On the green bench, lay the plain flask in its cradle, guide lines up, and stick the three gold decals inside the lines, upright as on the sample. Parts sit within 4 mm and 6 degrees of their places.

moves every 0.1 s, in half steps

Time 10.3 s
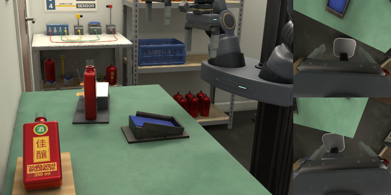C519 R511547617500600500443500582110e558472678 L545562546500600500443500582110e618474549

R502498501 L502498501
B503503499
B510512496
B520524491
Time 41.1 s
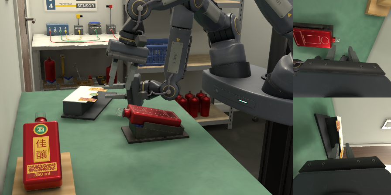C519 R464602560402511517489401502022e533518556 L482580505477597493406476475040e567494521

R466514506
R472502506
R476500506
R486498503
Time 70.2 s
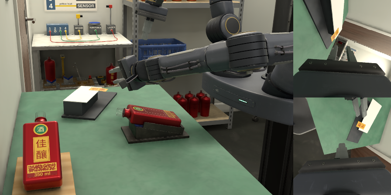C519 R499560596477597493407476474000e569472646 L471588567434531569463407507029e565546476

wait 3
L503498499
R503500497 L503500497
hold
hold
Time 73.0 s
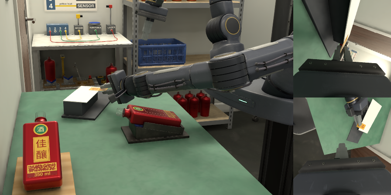C519 R499560596477597493407476474000e568472646 L461604576433530568464407506004e557561487

hold
hold
hold
L502494501
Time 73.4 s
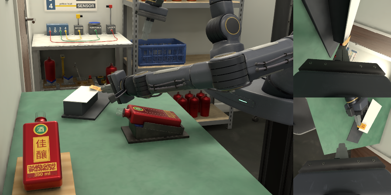C519 R499560596477597493407476474000e568472646 L461604576433530568464407506000e557561487

L500488500
L498478499
L496470499
L496462499
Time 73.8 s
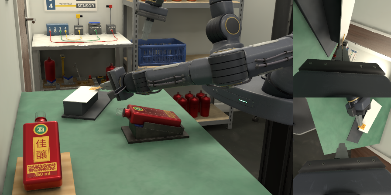C519 R499560596477597493407476474000e568472646 L460600576433530568464407506000e556558488

L501456498
L508450497
L516448493
L516454491
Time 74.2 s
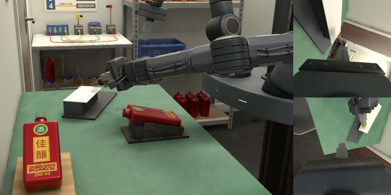C519 R499560596477597493407476474000e568472646 L461590575433530568464407506000e557548486

L514468492
L510484495
L505494498
hold
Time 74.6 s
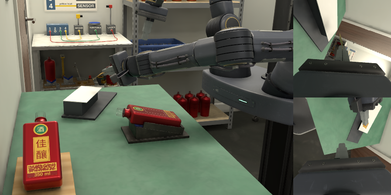C519 R499560596477597493407476474000e568472646 L463586574433530568464407506000e558544485

hold
L513496488500498500500
L525494473500496500500
L542488452499490502500
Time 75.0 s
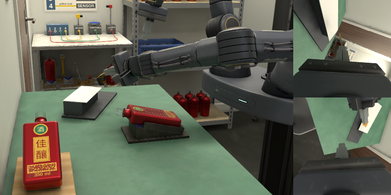C519 R499560596477597493407476474000e568472646 L465586572432530567464407505000e560544482

R503496497 L558486439501488503500
R504494484 L569482426501486503500
R504492467 L573482421500484504500
R501492441500502500500 L573480421499484504500
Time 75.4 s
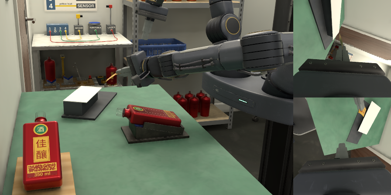C519 R499559593477597493407476474000e567472645 L479583557425529559465406501000e574544467

R502494417 L571480422499484502500
R503498403 L571480422501486503500
R503502396 L573482421500486504500
R502508396 L573486421500484504500
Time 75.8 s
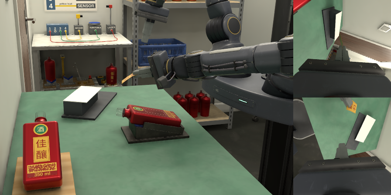C519 R499559573477597493406476474000e554472637 L494579540418527550467405498000e593543455

R503514398 L571490420499484502500
R503518398 L570496418501484503500
R503522398500500500500 L567506421500486504500
R502526400 L555522429500486504500
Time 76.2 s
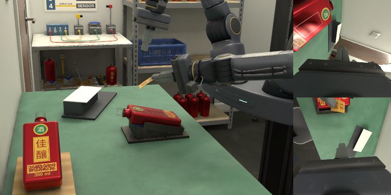C519 R499562552477597494406476475000e542475622 L508578523412525541470405494000e616545448

R502532400 L543536439499488502500
R501536404 L521546461499492502500
R500538406 L508550479
R499542408 L498546493500498500500
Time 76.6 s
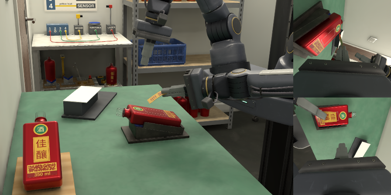C519 R499570531477597494406476475000e533481603 L514587514409524535472404492000e628557447

R501546408 L497540497
R503548415 L497534501
R501548425 L499530502
R500538444 L499522502
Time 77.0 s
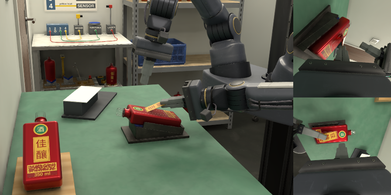C519 R499580512477597494406476475000e530491585 L513595513409524534472404492000e629565448

R501526464 L499514502
R501510485498500499500
hold
hold
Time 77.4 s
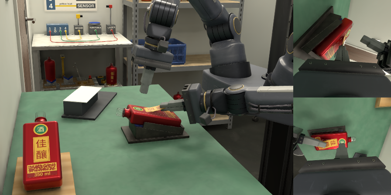C519 R499584507477597494406477475000e529494580 L513597513409524535472404492000e629567448

hold
hold
hold
R499498504 L499500504
R498498506
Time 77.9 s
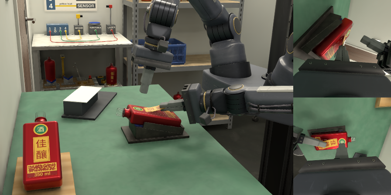C519 R499584507477597494406477475000e529494580 L513597513409524535472404492000e629567448

L500498504
L500498504
hold
hold
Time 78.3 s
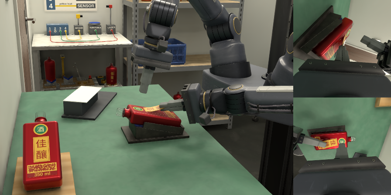C519 R499584507477597494406477475000e529494581 L513597514409524534472404492000e628567448

R506508507
R509520510
R515534512 L502500501
R516546515500498500500
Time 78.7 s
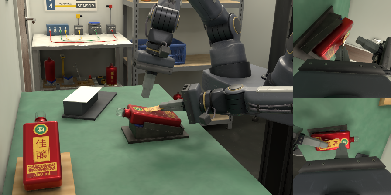C519 R501589509477597494406477475000e529494580 L513597513409524534472404492000e628567448

R512550513 L499500502500498500500
R505544510
R500534504
R497524503
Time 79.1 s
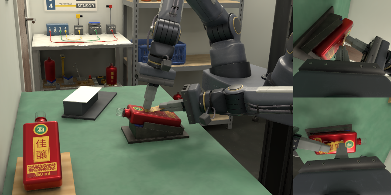C519 R502598510478597494406477474000e528497578 L513598513409524534472404492000e628568449

R497516501
R497508501 L501498503500500500510
L503498503502502501508
R499508502
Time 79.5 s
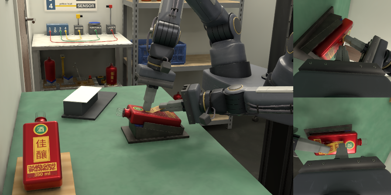C519 R502599510477597494406477474000e527498577 L513598513409524534472404492000e628568449

L503498503
L503498503500500500500
hold
hold
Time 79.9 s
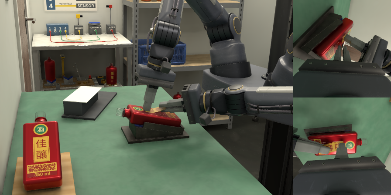C519 R502599510477597494406476474000e528498577 L513598514409524534472404492006e628568449

hold
hold
L502498501
L506500502
L509500504
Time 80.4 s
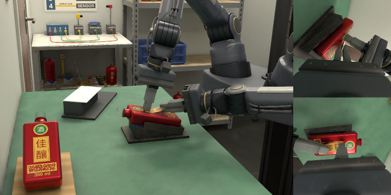C519 R502599510477597494406476474000e528498577 L514598513409524534472404491006e629568449

L512502507
L516502508
L521502508
L525500507
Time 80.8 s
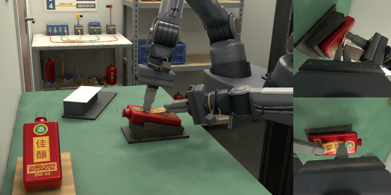C519 R502599510477597494406476474000e528498577 L517598514409524534472404491006e631569449

L529498509
L524496509
L517496506
hold
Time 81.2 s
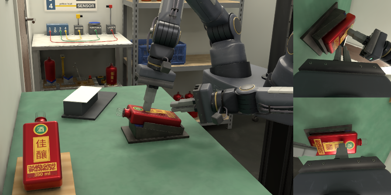C519 R502599510477597494406476474000e527498577 L522598516409524534472404491006e636569449

hold
hold
R501498503 L511490504
R505488504 L523478507500500500540
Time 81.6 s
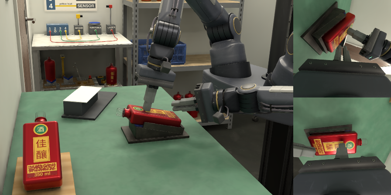C519 R502599510477597494406477474000e528498577 L523597516409524534472404491006e636568449

R521488508e503490508 L543458506500500500540
R534494513e509488505 L561440502500500500540
R530504511e509494499 L574430492500500500540
R519512507e505502493 L576426480500500500540
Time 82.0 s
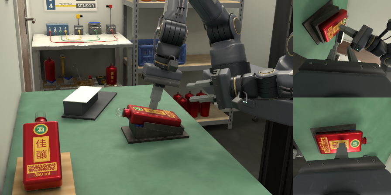C519 R507599511477597494406476474000e529495579 L536584515409524534471405491042e648556449

R507516503e497508490 L570428463499500502540
R499516502 L559436448499502502540
R497510501 L537448431500502500540
L514460424500500500533
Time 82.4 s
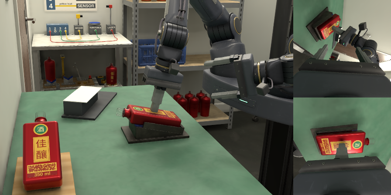C519 R508600512477597494406476474000e529496577 L547572503409525534471405492099e671539459

R500496504 L498474433
R505488504 L495484453
R521488508 L495492479
R536494512
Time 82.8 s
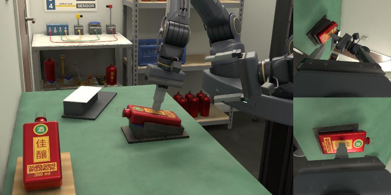C519 R510599512477597494406477474000e530495578 L546569494409524534471405492110e674537462

R532506512 L501498503
R516514508
R505518504 L499500502
R499516502
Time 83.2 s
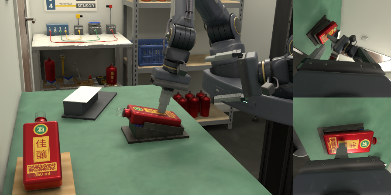C519 R513602513477597494406476474000e531494577 L546569494409524534471405492110e674537462

hold
hold
R501498503
R502484505500500500540
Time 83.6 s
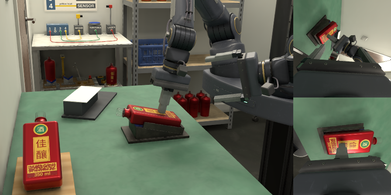C519 R513602513477597494406476474000e531494577 L546570494409524534471405492110e674537462

R500462511500504500540
R492444521499508497540
R472440534498514495540
R450446545498520493540
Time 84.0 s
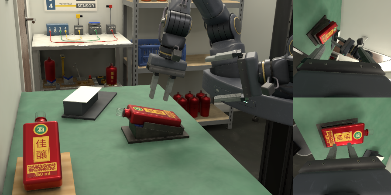C519 R509591518479598495404478481042e532490584 L546569494409524534472404492110e674537462

R435456552497522490540
R425464557497524490540
R419472559497526492540
R419478559498526493532
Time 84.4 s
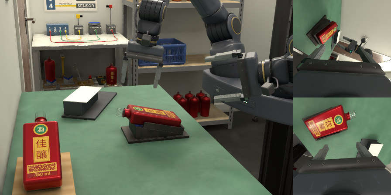C519 R494584529485599496401484499100e527488595 L546569494409524534472405492110e674537462

R417484560499524491500
R415486559499524491500
R415490559498526493500
R416494558500526494500
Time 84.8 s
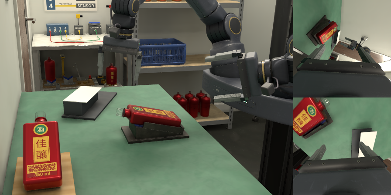C519 R476582541490599497402491517110e522490602 L546569494409524534472404492110e674537462

R413500559501526492500
R416504558501524492500
R416510558500526494500
R418514556500526494500
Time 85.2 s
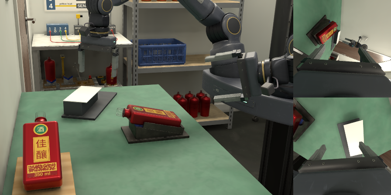C519 R458583553496600499406496535110e515497604 L546569494409524534472405492110e674537462

R422524553500524494500
R431530546500522494500
R452528535501516496500
R470520523501512498500
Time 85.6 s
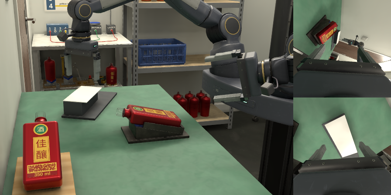C519 R445589562500600500412500548110e507507604 L546569494409524534471405492110e675537462

R487510512
hold
hold
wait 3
R503498499
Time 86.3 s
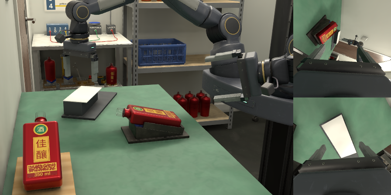C519 R443590562500600500413500550110e506509604 L546569494409524534472405492110e675537462

hold
hold
hold
R502508501
